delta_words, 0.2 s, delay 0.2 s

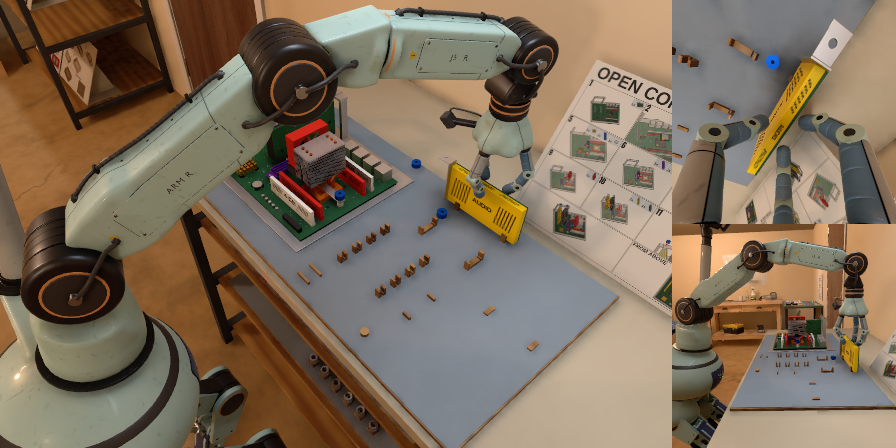R 250 626 703, 0 100 0, 78 0 63, 39, tips 0 -28 147, 24 14 147, -24 13 146. Base. Camera 726, -3 71 70, 100 4 0

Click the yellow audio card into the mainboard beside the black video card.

R down 9 tipaway 0 open 1t500500500i500500500m500500500 B500500500
